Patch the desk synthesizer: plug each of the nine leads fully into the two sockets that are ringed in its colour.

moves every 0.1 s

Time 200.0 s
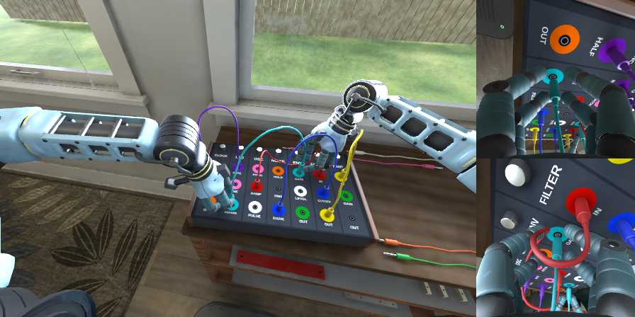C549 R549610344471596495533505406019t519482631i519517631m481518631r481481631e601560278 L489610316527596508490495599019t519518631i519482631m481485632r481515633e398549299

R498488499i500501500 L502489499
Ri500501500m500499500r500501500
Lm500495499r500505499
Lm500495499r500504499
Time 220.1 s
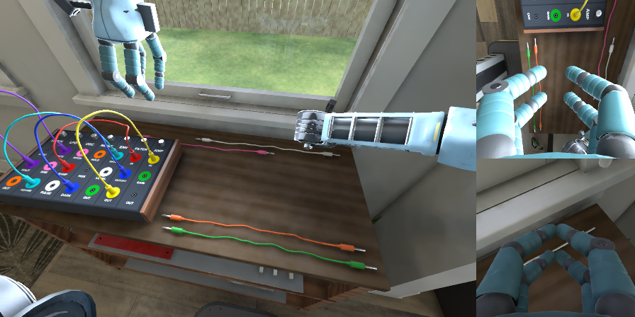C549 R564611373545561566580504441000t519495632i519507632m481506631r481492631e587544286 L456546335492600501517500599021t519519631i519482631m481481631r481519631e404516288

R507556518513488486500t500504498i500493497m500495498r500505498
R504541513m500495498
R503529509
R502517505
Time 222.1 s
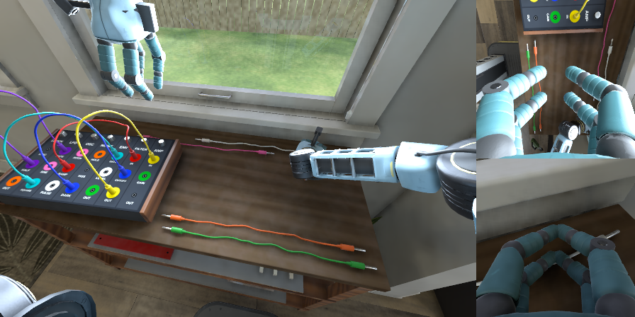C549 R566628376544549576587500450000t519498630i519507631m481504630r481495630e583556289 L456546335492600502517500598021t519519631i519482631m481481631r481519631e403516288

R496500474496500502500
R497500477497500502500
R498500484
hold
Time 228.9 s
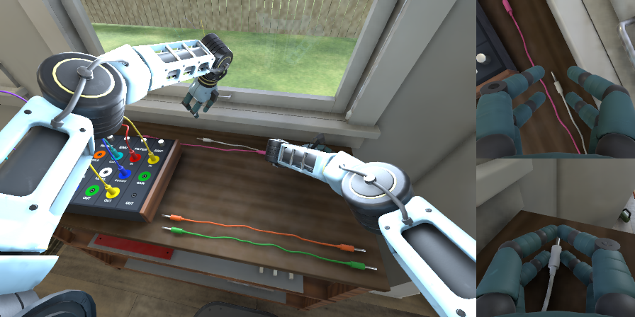C549 R579627361593534514515500401000t519497629i519507629m481511630r481487630e556572291 L465598394463588528561500579025t519521631i519479631m481479631r481521631e444540313

Rt500528477i500460462m500456462r500544464
Rt500522483i500466471m500462471r500538472
Rt500516489i500473480m500468479r500531480
Rt500510493i500481487m500476486r500523487
Rt500504497i500490494m500484492r500514493
Rt500498501i500500499m500494498r500505498
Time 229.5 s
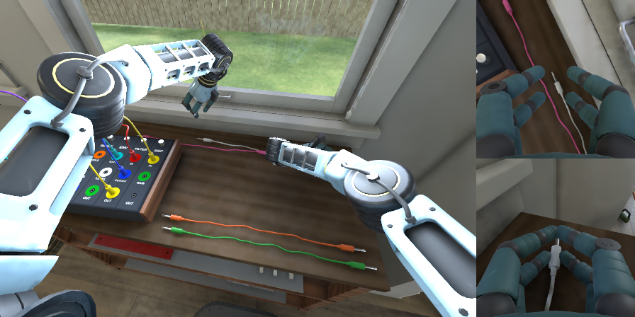C549 R579627361593534514515500401000t519496628i519507628m481511630r481487630e556571291 L465598394463588529561500579025t519521631i519479631m481479631r481521631e444540313

R500499498t500496502i500505502m500498499r500501500
R500499497r500502499
Ri500503501
Rt500513493i500481489m500477488r500523489
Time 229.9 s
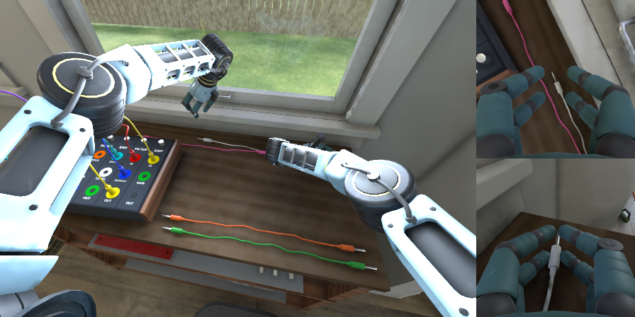C549 R579627361593534514515500401002t519493630i519511629m481512630r481485630e557571292 L465598394463588529561500579025t519521631i519479631m481479631r481521631e444540313

Rt500526481i500463470m500460470r500540471
Rt500530474i500459458m500454457r500546458
Rt500524481i500465468m500459465r500541466
Rt500518487i500472477m500465474r500535475
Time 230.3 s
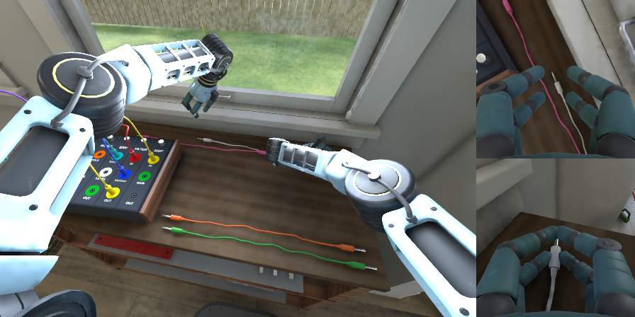C549 R579627361593534514515500401000t519497626i519506627m481510630r481488630e557571292 L465598394463588528561500579025t519521631i519479631m481479631r481521631e444540313

Rt500499501i500494497m500495500r500506501
Rt500480504i500517504m500498502r500509501
Ri500516505m500494502
Rt500486503m500492501r500510500
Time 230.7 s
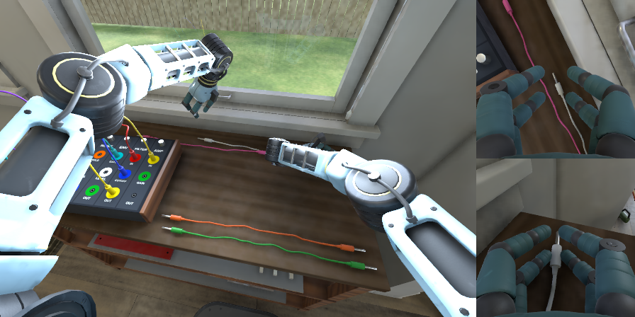C549 R579627361593534514515500401016t519483630i519515629m481514633r481488633e557571292 L465598394463588529561500579025t519521631i519479631m481479631r481521631e444540313

Ri500507502m500487498r500513498
Ri500502501m500484494r500514495
Rt500501500m500486494r500513494
Ri500499500r500508496
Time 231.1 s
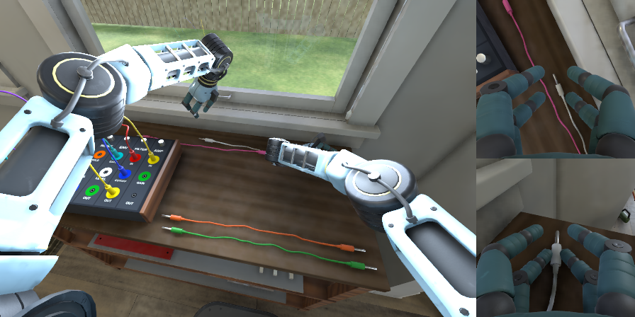C549 R579627361593534514515500401027t519478631i519522631m481513635r481488634e557571292 L465598394463588529561500579025t519521631i519479631m481479631r481521631e444540313

hold
hold
hold
R500495499500500505500 L503505496503501504500t500501500i500499500m500499500r500501500
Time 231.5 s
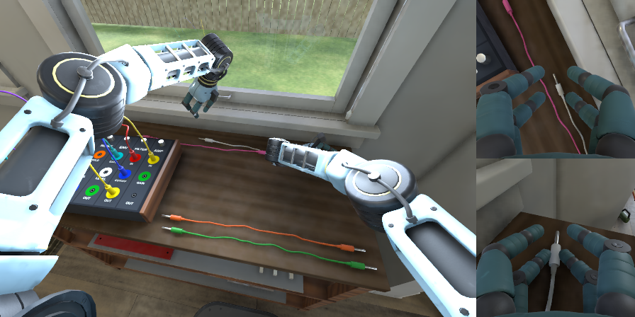C549 R579627361593534514515500401025t519479631i519521631m481511634r481487634e557571292 L465598394463588529561500579025t519521631i519479631m481479631r481521631e444540313

R500490499499500511500 L506511493506502508500
R500482499497500519500 L511522488511503514500e503505500
R500477499496500526500 L515530485516504519500e508513502
R500473499496500531500 L518536483519505522500e513523503
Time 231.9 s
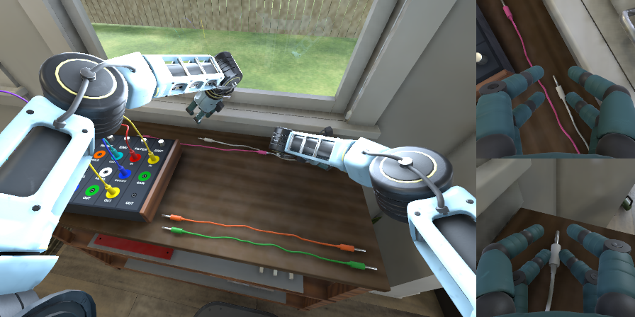C549 R579623361586550513515500401025t519479631i519521631m481511634r481486634e566563293 L467603391453580538563500578027t519522631i519479631m481478631r481522631e445541313

R500471500496500532500 L519536483519506523500e519531503
R499474500496501528500 L517531485516505519500e521531502
R499480500497500522500 L512523488513504514500e516527501
R499487500498500514500 L507513492508502509500
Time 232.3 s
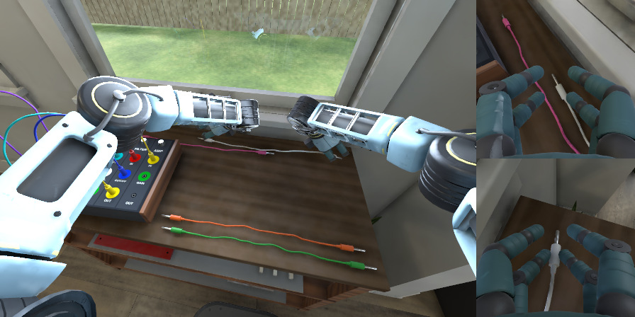C549 R578616361566575510514500401025t519479631i519521631m481511634r481486634e577554291 L472613387440559554567500574027t519522631i519479631m481478631r481522631e450549314

L503506496
R500497499
hold
hold
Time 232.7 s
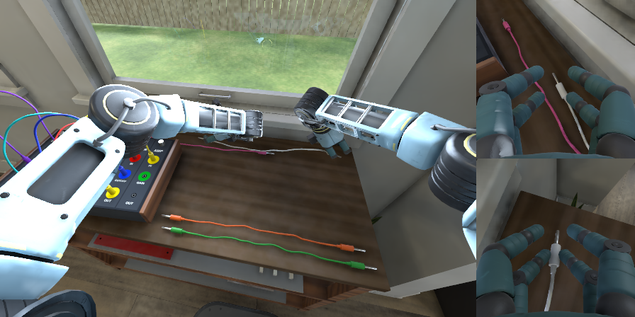C549 R578614361561579509515500401025t519479631i519521631m481511634r481486634e579553290 L473615387438554557567500574027t519522631i519479631m481478631r481522631e451551314

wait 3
L499499499
hold
hold
L501501500501505500500t500496500i500505500m500505500r500495500
L505504501502511500500e492502502
L510507504503520501500t500496500i500505500m500505500e483502502
